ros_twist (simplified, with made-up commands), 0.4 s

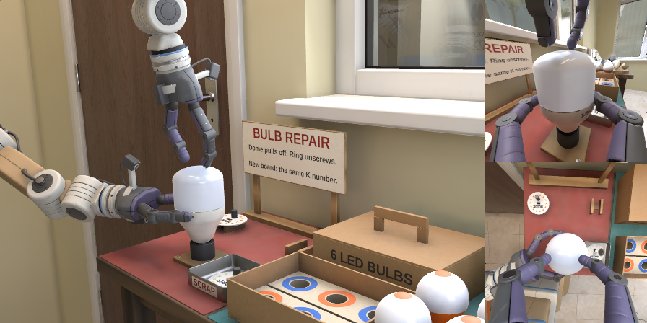R 438 -128 181, 21 2 -98, 10 -99 0, 43, tips 0 -32 145, 0 28 146. L 437 -125 93, 53 -85 0, -85 -53 0, 75, tips 0 47 146, 0 -45 147. Base. Camera -3 -913 361, 55 81 -21, 82 -57 -4

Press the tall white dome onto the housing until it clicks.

right_twist: {linear: {x: -0.001, y: -0.001, z: -0.034}, angular: {x: 0.00, y: 0.00, z: 0.00}}
right_gripper: {position: 0.043}
right_thumb: {thumb_x: 0.000, thumb_y: 0.000, thumb_z: 0.003}
right_index: {index_x: 0.000, index_y: 0.004, index_z: 0.002}
left_twist: {linear: {x: 0.000, y: 0.000, z: 0.000}, angular: {x: 0.00, y: 0.00, z: 0.00}}
left_gripper: {position: 0.060}
left_thumb: {thumb_x: 0.000, thumb_y: 0.000, thumb_z: 0.000}
left_index: {index_x: 0.000, index_y: 0.000, index_z: 0.000}
cmd_vel: {linear: {x: 0.000, y: 0.000}, angular: {z: 0.000}}
